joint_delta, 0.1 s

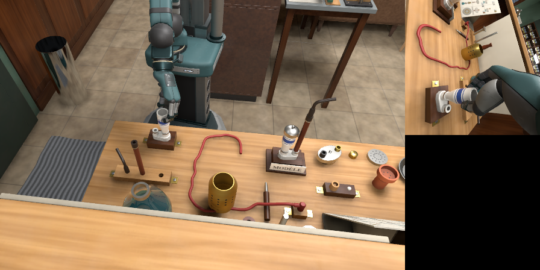R joints -17 1 125 11 -37, 523 136 145, 29 -29 -91, 70 72 0, 29, tips 16 24 124, 24 69 126, 7 68 125. Torso joints 478. Base. Camera 1124 426 832, -62 -16 -77, -26 97 1

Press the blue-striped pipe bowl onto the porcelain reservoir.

R500505503492500485t505538484i497477492m498482493 B500500500
